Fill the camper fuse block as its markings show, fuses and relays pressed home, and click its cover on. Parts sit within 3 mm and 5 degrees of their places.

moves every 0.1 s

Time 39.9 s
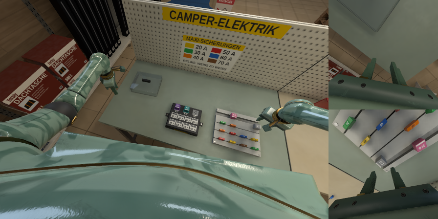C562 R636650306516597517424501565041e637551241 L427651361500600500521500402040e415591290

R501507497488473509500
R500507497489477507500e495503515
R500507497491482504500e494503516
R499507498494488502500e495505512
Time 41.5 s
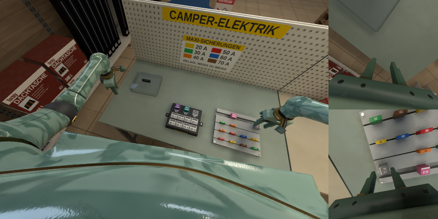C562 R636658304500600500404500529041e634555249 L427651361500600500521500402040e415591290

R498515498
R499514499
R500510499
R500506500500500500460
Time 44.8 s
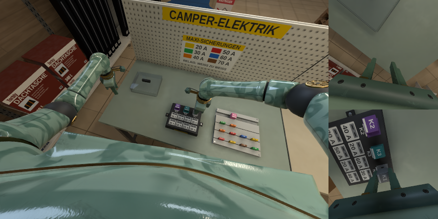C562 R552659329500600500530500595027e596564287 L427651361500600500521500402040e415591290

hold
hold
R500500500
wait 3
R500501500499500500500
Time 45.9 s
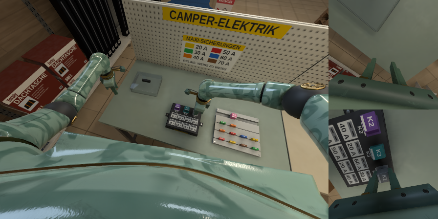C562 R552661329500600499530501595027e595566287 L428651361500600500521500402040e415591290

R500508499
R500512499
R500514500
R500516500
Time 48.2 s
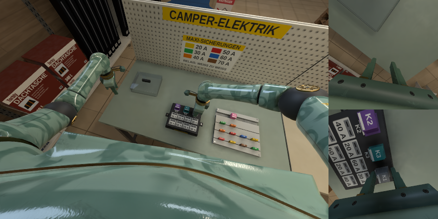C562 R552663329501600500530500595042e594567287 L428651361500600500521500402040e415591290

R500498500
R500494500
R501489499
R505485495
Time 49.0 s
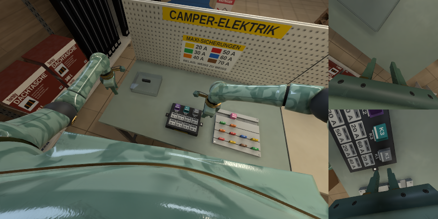C562 R563656320500600500530500595023e607561282 L428651361500600500521500402040e415591290

R541500465
R539501466
R535501470
R530502475
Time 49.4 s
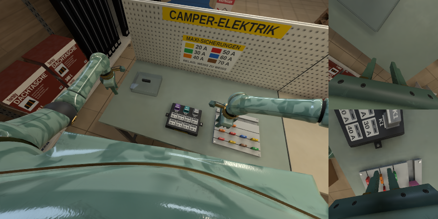C562 R579656306499600500530500595023e622558269 L427651361500600500521500402040e415591290

R523504480500501500500e515495482
R516507486
R511508491
R506508495
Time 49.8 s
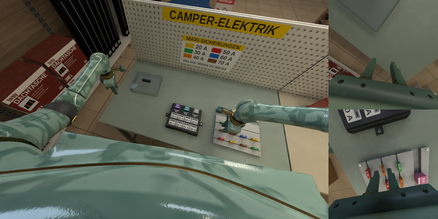C562 R586659300499600500531500595023e627557262 L428651361500600500521500402040e415591290

R502506498
R500503500
hold
R499500500
hold
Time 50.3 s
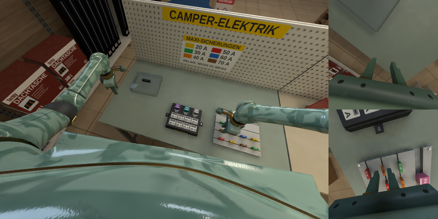C562 R586660300499600500531500595023e626558262 L427651361500600500521500402040e415591290

hold
R500505500500499500500
R500511500
R500513500
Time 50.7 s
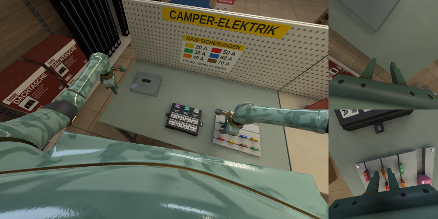C562 R586663300499600500530500595023e625560263 L427651361500600500521500402040e415591290

R500512499500500499500
R500508500
R500505499
hold
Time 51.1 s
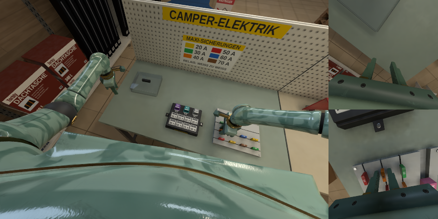C562 R586667300500600500530500595023e624562263 L428651361500600500521500402040e415591290

hold
R500500500500500500477
hold
hold
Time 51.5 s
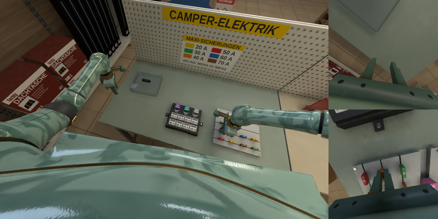C562 R586667300500600500530500595008e624562264 L427651361500600500521500402040e415591290

hold
R500499500
R500494500
R500487500
R499479500
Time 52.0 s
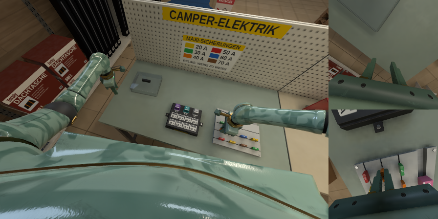C562 R586663300500600500530500595008e625561263 L427651361500600500521500402040e415591290

R495473501
R484471506
R472474511
R460483515
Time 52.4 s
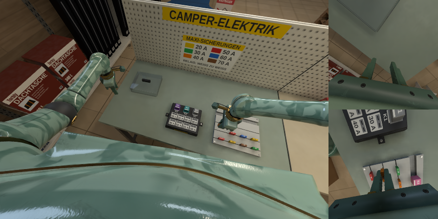C562 R577652304500600500530500595008e625556266 L427651361500600500521500402040e415591290

R452493518
R449498520e466505535
R449499519500500501500e463505533
R449500519
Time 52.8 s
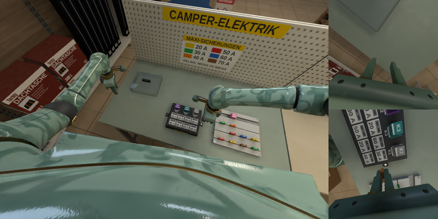C562 R555651312500600500530500595008e611558280 L428651361500600500521500402040e415591290

R449500519
R449500519
R450499519
R454500518
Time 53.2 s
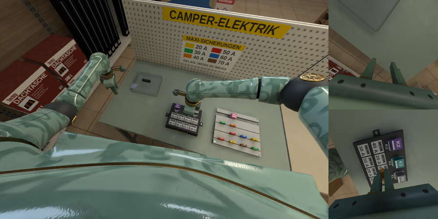C562 R533651321500600500530500595008e592561290 L428651361500600500521500402040e415591290

R459503516
R468507512
R478511508
R488514505
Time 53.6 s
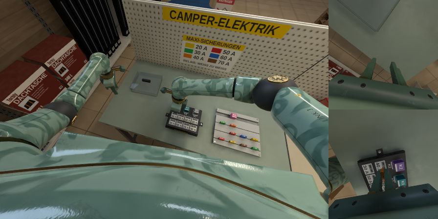C562 R520655326500600500530500595008e576566293 L428651361500600500521500402040e415591290

R495514502
R499510500
R500506500
hold
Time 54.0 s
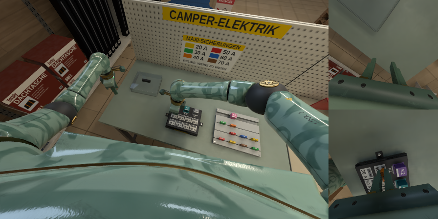C562 R519659327500600500530500595008e573569292 L428651361500600500521500402040e415591290

hold
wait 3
R501501500
R501502500
R501504500
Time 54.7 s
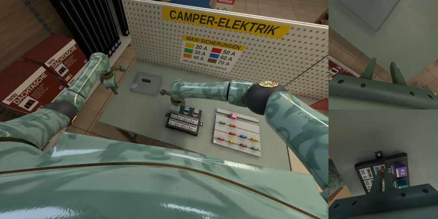C562 R520659327500600500530500595008e573569292 L428651361500600500521500402040e415591290

R500506499
R500507499
R500509499
R501511499
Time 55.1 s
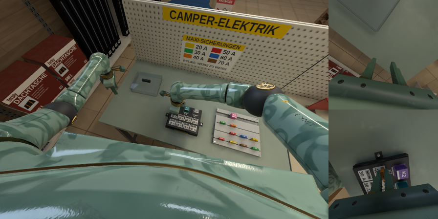C562 R520662327500600500530500595008e572571291 L428651361500600500521500402040e415591290

R501512499
R501513499
R501514499499500500500
hold
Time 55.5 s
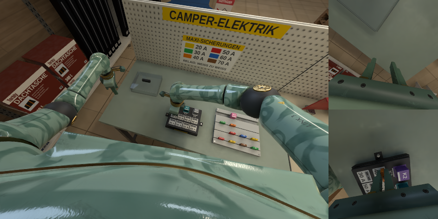C562 R519663328500600500530500595008e570572292 L427651362500600500521500402040e415591291

hold
R501508499
R501502499
R501501499
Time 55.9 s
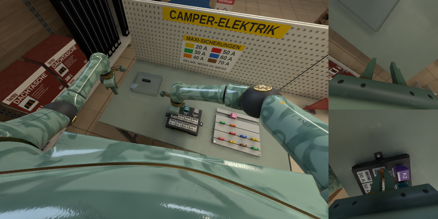C562 R520663327500600500530500595008e571572291 L428651361500600500521500402040e415591290

hold
hold
hold
R501500499500500500515
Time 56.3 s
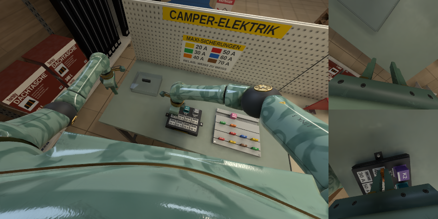C562 R520663327500600500530500595008e571572291 L428651361500600500521500402040e415591290

hold
hold
hold
hold
R500499500
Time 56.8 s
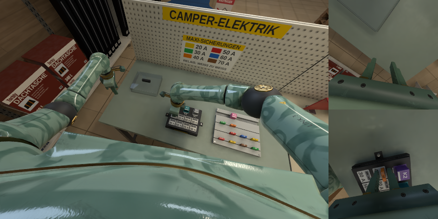C562 R520663327500600500530500595023e571572291 L428651361500600500521500402040e415591290

R500497500
R500493500
R501488499e504490505
R506484496
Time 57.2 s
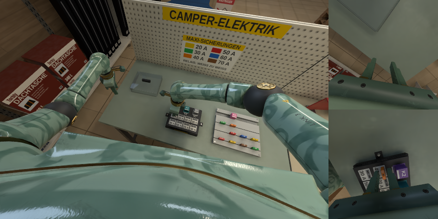C562 R520660327500600500530500595023e572570292 L427651361500600500521500402040e415591290

R512482492
R524487486
R535494481
R542498477
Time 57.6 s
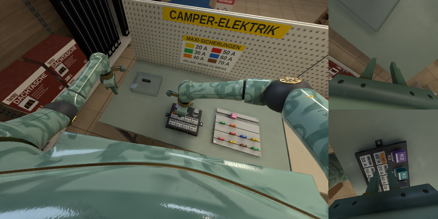C562 R530655321500600500530500595023e586565291 L428651361500600500521500402040e415591290

R545500474
R546500474
R546500474
R546500474e539490477
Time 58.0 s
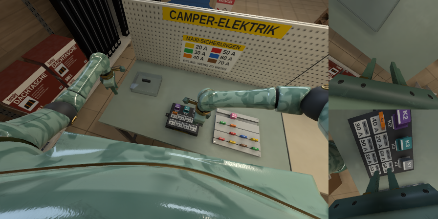C562 R550655310500600500530500595023e605562282 L428651361500600500521500402040e415591290

R546500474500500499500
R546500475
R545500474
R546500474
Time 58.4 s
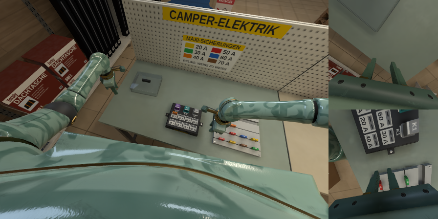C562 R570655298500600500530500595023e621558269 L428651361500600500521500402040e415591290

R546500474
R542501476
R537502479
R531503483
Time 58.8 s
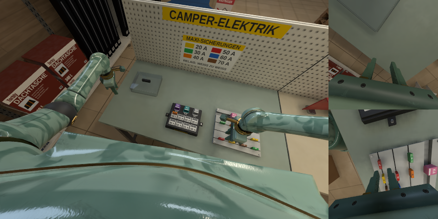C562 R588655288500600500530500595023e632554254 L427651361500600500521500402040e415591290

R524505487
R516508491
R509509495
R504508498
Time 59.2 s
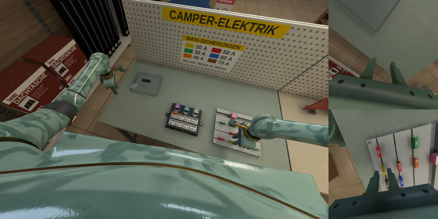C562 R596658284500600500530500595023e634554248 L427651361500600500521500402040e415591290

R501506500
hold
hold
hold
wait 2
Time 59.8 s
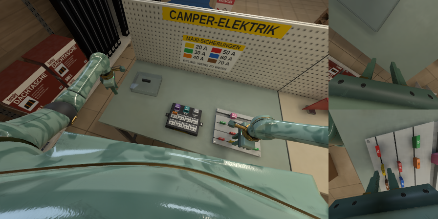C562 R596660284500600500530500595023e634555248 L427651361500600500521500402040e415591290

R500506499
R499512499501501500500
R499513500
R499512500
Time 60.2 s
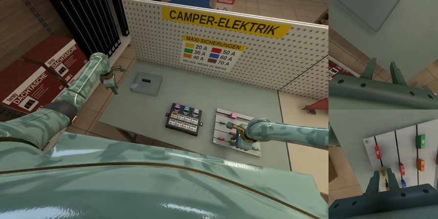C562 R596665283500600500531500595023e633557249 L427651361500600500521500402040e415591290

R500509500
R500505499
hold
R500500500
